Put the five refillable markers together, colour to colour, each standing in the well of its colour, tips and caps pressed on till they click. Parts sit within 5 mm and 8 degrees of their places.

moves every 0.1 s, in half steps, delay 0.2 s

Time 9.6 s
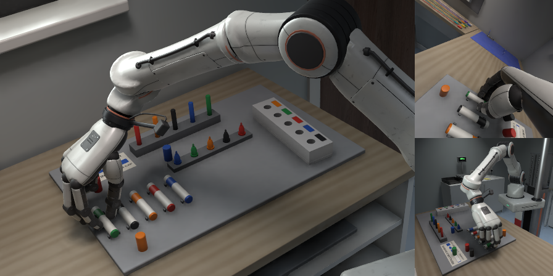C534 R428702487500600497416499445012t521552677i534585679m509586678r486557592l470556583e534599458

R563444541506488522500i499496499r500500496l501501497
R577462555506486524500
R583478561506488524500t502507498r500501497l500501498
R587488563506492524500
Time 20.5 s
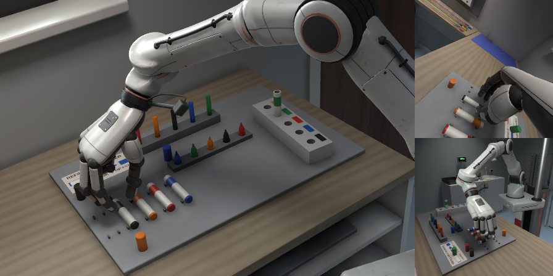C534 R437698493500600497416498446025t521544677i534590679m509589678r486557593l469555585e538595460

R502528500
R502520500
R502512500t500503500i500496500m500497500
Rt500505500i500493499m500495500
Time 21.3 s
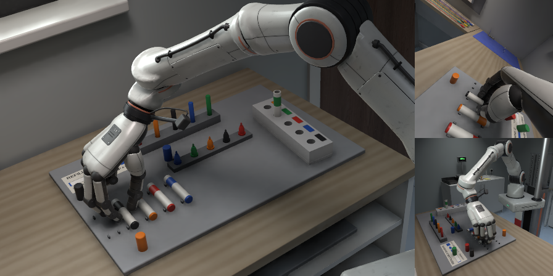C534 R437706493500600497416498446016t521547677i534584679m509585678r486557593l469555585e537598461

Rt500503499i500496499m500498499
R502500498t500504498i500493499m500495499r500501498l501500498
R502494498r500500496l501501496
R504484500t500505499i499495499r500500496
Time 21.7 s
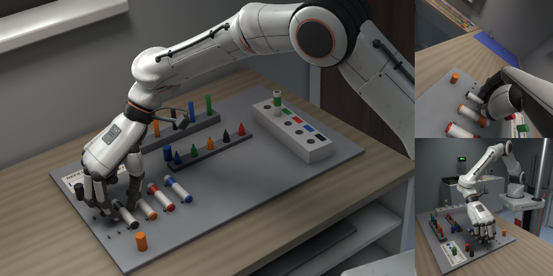C534 R437706493500600497416499446013t521549677i534584679m509584678r486557593l469555584e537598461

R506462500502500502500i499496499r500500496l501501496
R510444502504500504500m500498499r500501496l500501497
R532436506510496510500
R556442513516492516500
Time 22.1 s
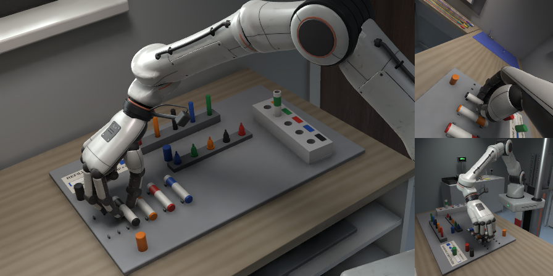C534 R437701493499600498416498446013t521548677i534582679m509583678r486557588l470557579e539594459

R570454521518492518500t501506498i500497499r500501498l501500499
R572474523518494518500
R572488523518494516500
R574492523518492516500
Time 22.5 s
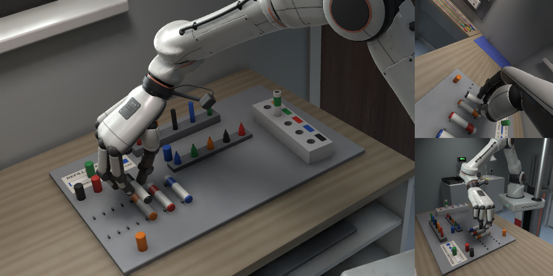C534 R449690497487599509419495442013t521549677i534582679m509583678r486558585l470557578e553581453

R574492521516492516500
R572494521516492516500
R572494523516492516500
R572494525516492516500
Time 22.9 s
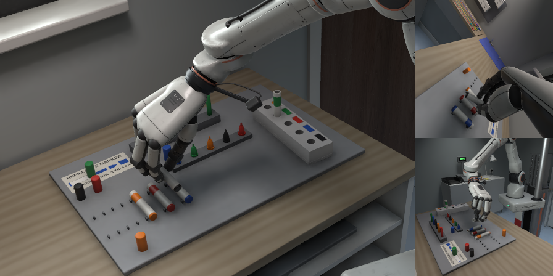C534 R463688503473594522423492437013t521549677i534582679m509584678r486558585l470557577e565575449

R574494525518494516500
R578494525518494516500
R582494527520492518500
R586494529520490518500
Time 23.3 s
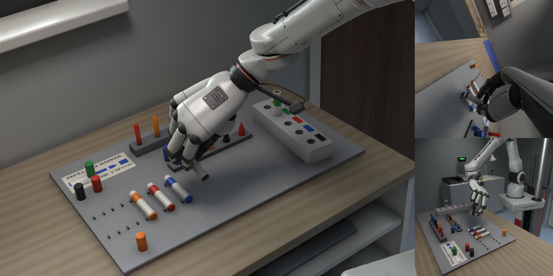C534 R480686509458584534428491431013t521549677i534582679m509584678r486558585l470557577e575571445

R593494533522490520500
R599496535524492522500
R601496536524492524500
R603496536524490524500
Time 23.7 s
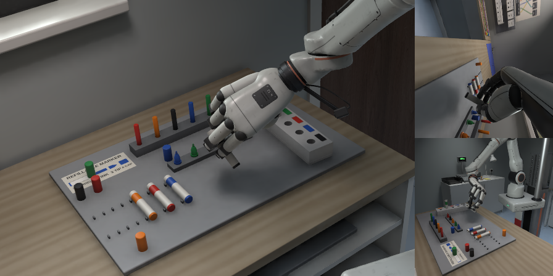C534 R499684517442569544434492425013t521549677i534582679m509584678r486558585l470557577e582570444

R603498538524490524500
R603498540524490524500
R601498540526490522500
R599500541524490522500
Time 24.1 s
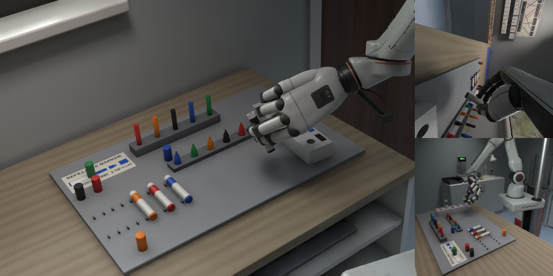C534 R518682524428550549441494420013t521549677i534582679m509584678r486558585l470557577e589572452

R583508535518494518500
R562514525512496510500
R534510513
hold
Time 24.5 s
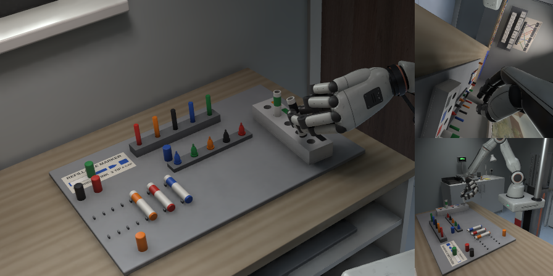C534 R538682532419528551447499415013t521549677i534582679m509584678r486558585l470557577e597578464

hold
hold
hold
Rt502505499i499497499
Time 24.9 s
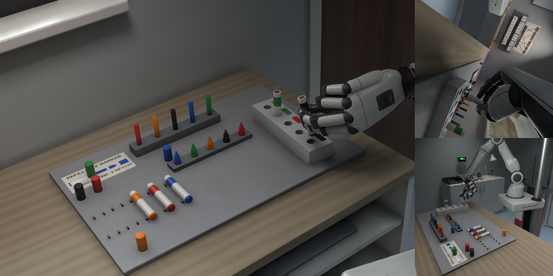C534 R540682533419528551447500415013t521549677i534582679m509584678r486558585l470557577e598578465

hold
R500500498
hold
hold
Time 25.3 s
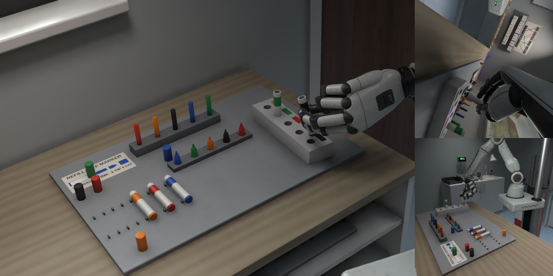C534 R540682533419529551447500415013t522549677i534582679m509583678r486558585l470557577e598578465

hold
R500512498498502504500
R500522498496502506500
R502522500
R500512500
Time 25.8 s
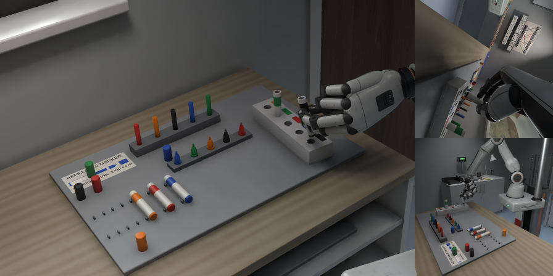C534 R539684532419528551446498416013t522549677i534582679m509583678r486558585l470557577e598580468

R496506502
R492504502
hold
R502504498502500504500
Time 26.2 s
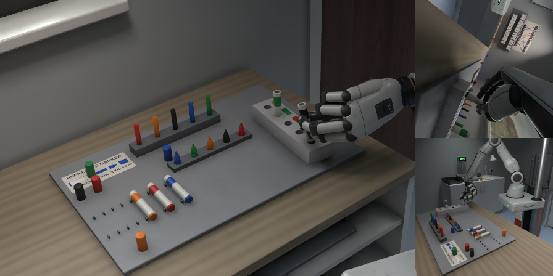C534 R539687533419527551446497416013t522549677i534582679m509583678r486558585l470557577e598581470

R510506494508500512500
R514510492512500520500
R512510492512500520500
R508512494510500516500
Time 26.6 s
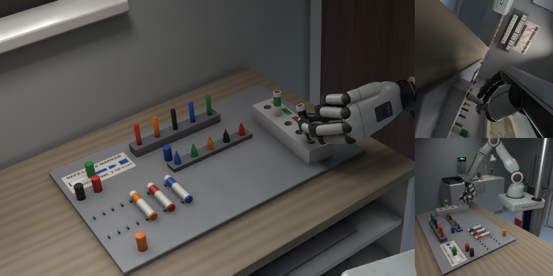C534 R540688533417520552446497416013t522549677i534582679m509583678r486558585l470557577e601584474

R506514494506500510500
R504514496
R502514498500500498500
R502514498498500496500
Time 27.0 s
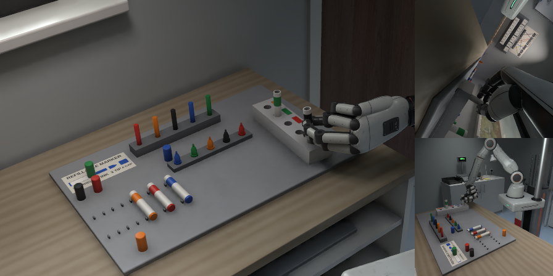C534 R541690532416509553446497416013t522549677i534582679m509583678r486558585l470557577e603589479

hold
hold
Rt500506499m500499500
hold
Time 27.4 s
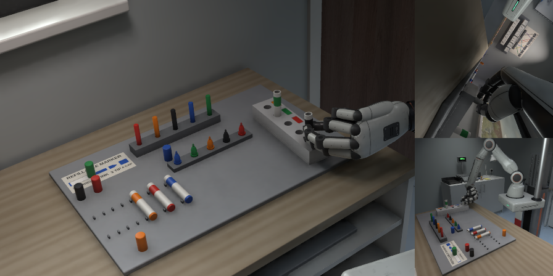C534 R541693532416511553446497416013t522549677i534582679m509583678r486558585l470557577e603590480

Rt500504499i499497499
Rt500501500i500499500m500499500
Rt500499500i500501500m500500499
Rt500498500i500501500m500501500
Rt501498500i500502500m500502500
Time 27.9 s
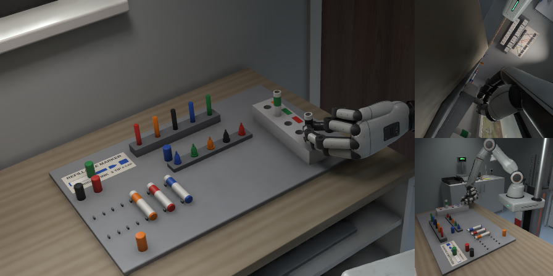C534 R542693532416511553446497416014t521548677i534583679m509584678r486558585l470557577e603590480

Rt501497500i500503500m500503500
R500500498t500496500i500504500m500504500
Rt500498500i500504500r500500503l500499502
Rm500501500r500498504l501498504
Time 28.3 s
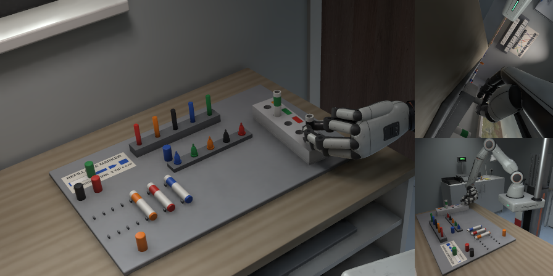C534 R541693532416511553446497416021t522545677i534586679m509587678r486558585l470557577e603590480

R500498498t500501499i500501499r500498505l501498504
R504494496r500499504l501499503
R520480486r500500503l500500503
R536462475498502498500r500500503
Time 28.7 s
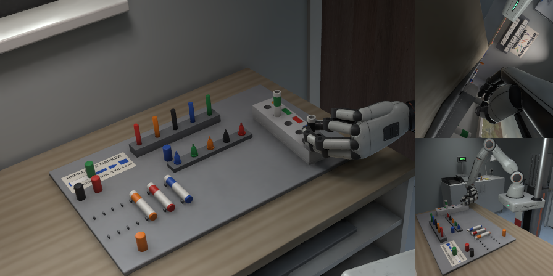C534 R542693531416511553446497416022t522545677i534588678m509588678r486556590l470555582e603590479

R528442480492504492500r500501502l500500502
R504436484486504486500t500498500i500501500m500501499
R464450483482504480500
R432470477478506478500m500501500
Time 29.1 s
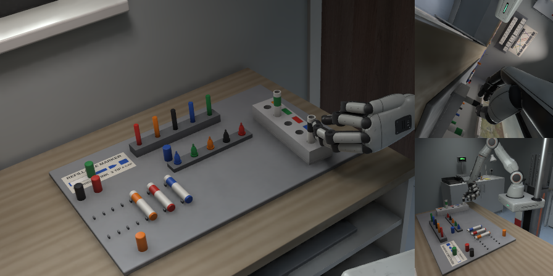C534 R547684528418516554444495417022t522545676i534589678m509588678r486557593l470555584e603580467

R412488473476506476500
R408498471476506474500
R404504469474506474500
R404506471474508474500
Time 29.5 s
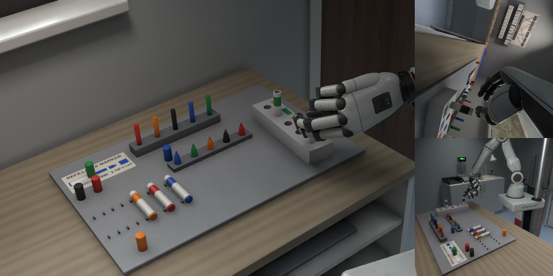C534 R529681523427543552439491421025t522543676i534590678m509589678r486557593l470555585e592571451

R402506471474508474500
R402506471474506474500
R404506473474506474500
R406506475474506476500
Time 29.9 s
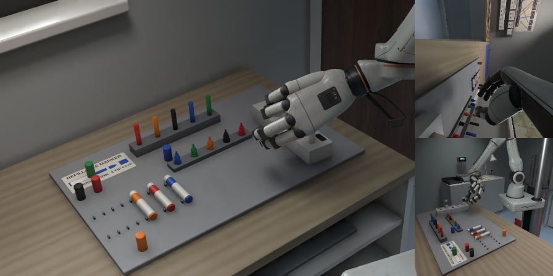C534 R511683517439564547433489427025t522543676i534590678m509589678r486557593l470555585e585569442

R410506475476506478500
R414506477476506478500
R420506479478506480500
R424506481480506482500
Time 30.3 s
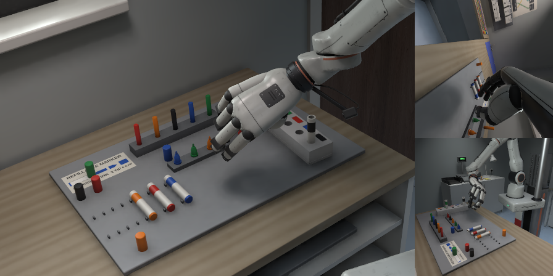C534 R492686512456583535427490433025t522543676i534590678m509589678r486557593l470555585e578570444

R426506481480506482500
R428506483482506482500
R430508483482504482500
R432508483482504484500
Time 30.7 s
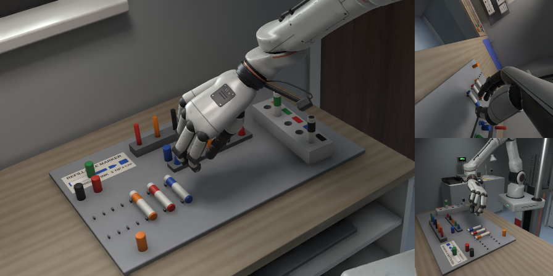C534 R476689507472593523422492438025t522543676i534590678m509589678r486557593l470555585e568574449

R430508483482506484500
R428508481482506484500
R428510481480506482500
R432514483482506482500
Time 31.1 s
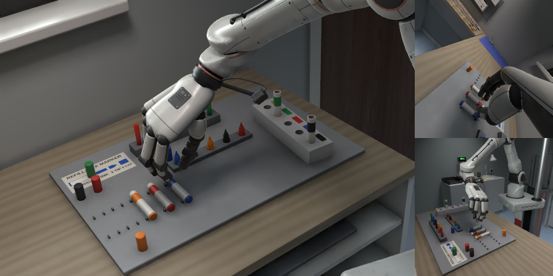C534 R460692503488599508418495443025t522543676i534590678m509589678r486557593l470555585e556581456

R440522485486506488500
R452526487490504494500
R474516492496502498500
R494504498
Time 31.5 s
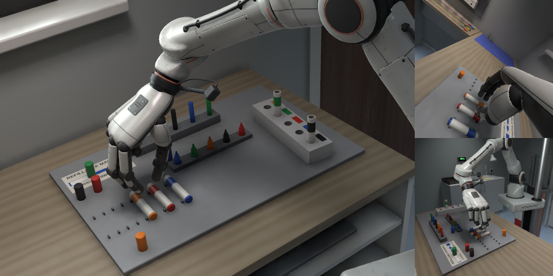C534 R447697499500600497416498446025t522543676i534590678m509589678r486557593l470555585e544592461

hold
R504496498500500502500
hold
hold
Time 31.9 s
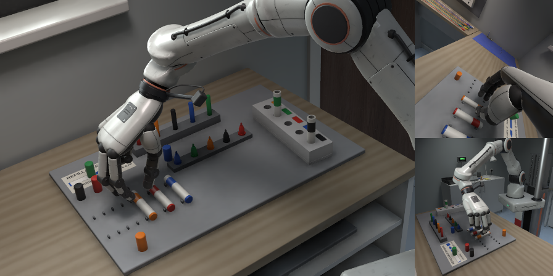C534 R446697499500600497416498446025t522543676i534590678m509589678r486557593l470555585e543592461

hold
R502498500
R504506500
R506518498
R506530498
R504534500
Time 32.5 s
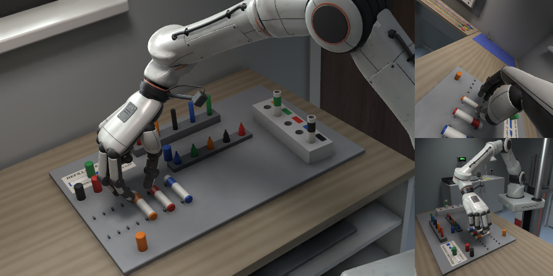C534 R446699499500600496416498446025t522543676i534590678m509589678r486557593l470555585e543593462

R502528500
R502518498
R502508498t500504500i500496500m500495500
hold
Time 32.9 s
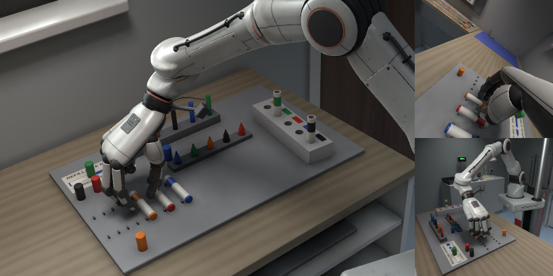C534 R446706499500600496416498446024t522544676i534590678m509589678r486557593l470555585e541595463

R504500500t499503500i500495500m500495500
Rt499504500i500495500m500495500
Rt499504500i500495500m500499500
Rt499505500i499500500m500500499
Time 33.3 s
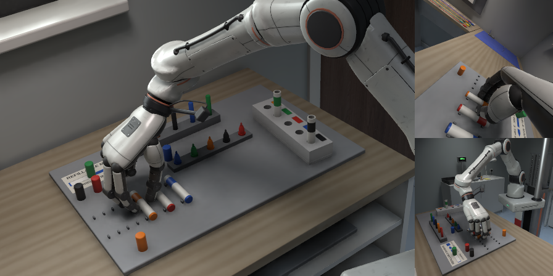C534 R446706499500600496416498446018t522546677i534585678m509585679r486557593l470555585e541595463

Rt500505500
Rt500506500
R502496498t500507500
R502488498t500508499
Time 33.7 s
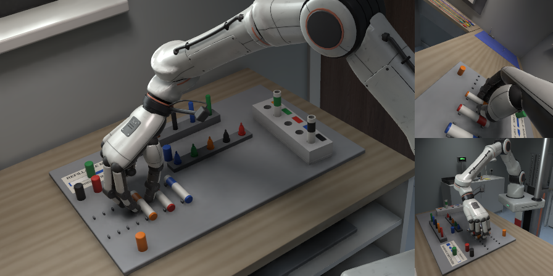C534 R446706499500600496416498446015t522549677i533585678m509586678r486557593l470555585e541595463

R496484494t500505498i500497499m499498499
R490486490t500505498i500495499m499496499r500500497l501501497
R490496490r500500496l501501496
R494504492r500500496
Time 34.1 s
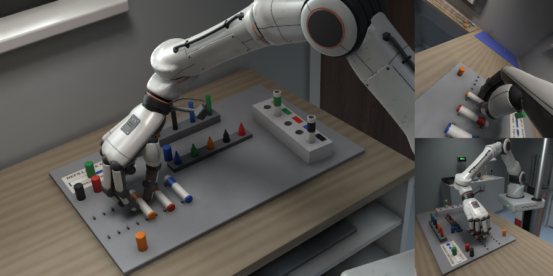C534 R445704498500600496416498446013t521552677i534586678m509586678r486557593l470555584e541595463

R498506496t501506498i499497499r500500496l500500496
R500510496
R498510500492500496500m500498499r499501497l500501497
R496506504482500488500
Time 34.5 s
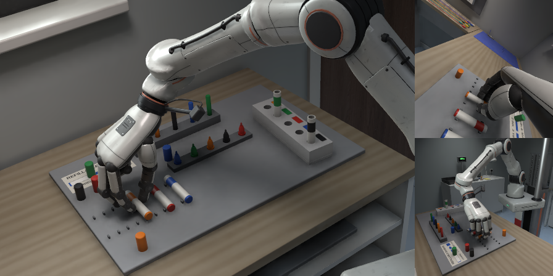C534 R444704497500600497416498446013t521550677i534584678m509585678r486557588l470556579e540595462

R494506508474500482500
R494504508472500482500
R496504508472500482500
R498502510474500482500
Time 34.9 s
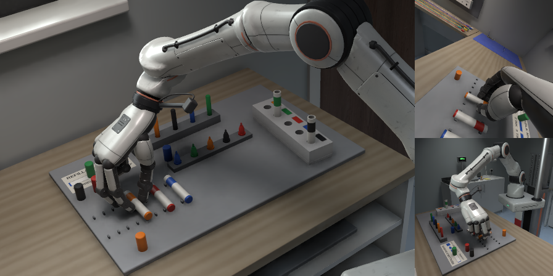C534 R443705498510598481416498446013t522550677i533584678m509585678r486558586l469557577e534607469

R500500506482500488500
R502500502
hold
hold
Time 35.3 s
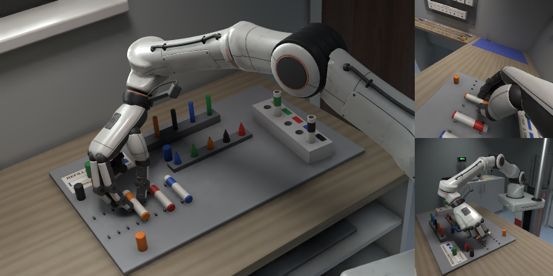C534 R442705499518593468416498446013t522551677i533584678m509585678r486558586l469557577e530619474

hold
hold
R506498498
hold
hold
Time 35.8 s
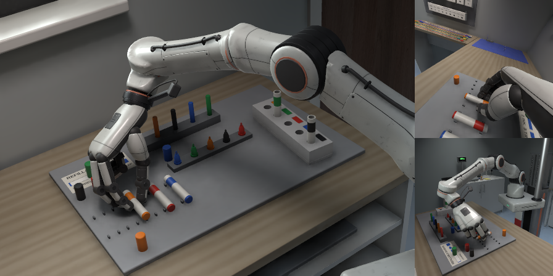C534 R442705499518593468416498446013t522551677i533584678m509585678r486558586l469557577e530619475

hold
R504492500
R506482500
R506462500t499506499m500497499r500501499
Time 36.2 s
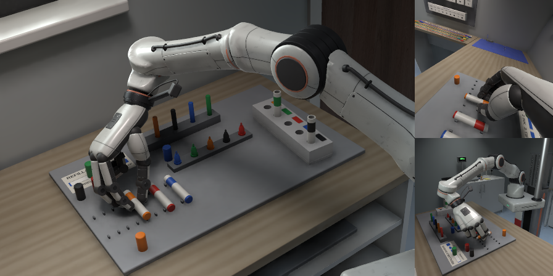C534 R443704499518593468416498446013t522551677i533584678m509586678r486558586l469557577e531619474

R510444504504500504500
R528436520514500510500
R551438537522502514500
R567452553528502518500
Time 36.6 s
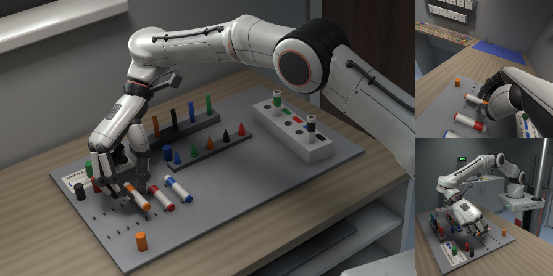C534 R444696500516594471416498446013t521551677i533584678m509586678r486559585l469557577e535610472

R575470563530500520500
R579482565530498520500
R579486563530500518500
R579486563532500518500
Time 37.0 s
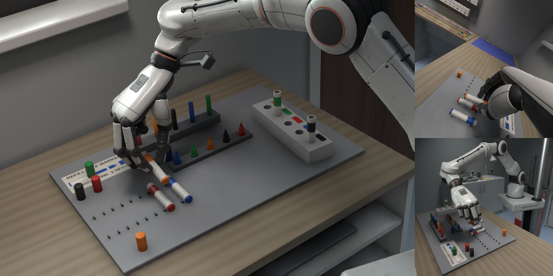C534 R460688515501600493416497446013t521551677i533584678m509586678r486559585l469557577e549592468

R575488563530500518500
R575488563530500518500
R573490559528500516500
R571490557528500516500
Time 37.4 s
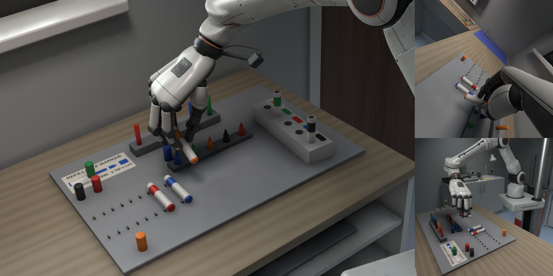C534 R475686530487598516416497446013t521551677i533584678m509586678r486559585l469557577e562582463

R569492557528500516500
R565492555526500514500
R565492555526500514500
R565492553526500514500
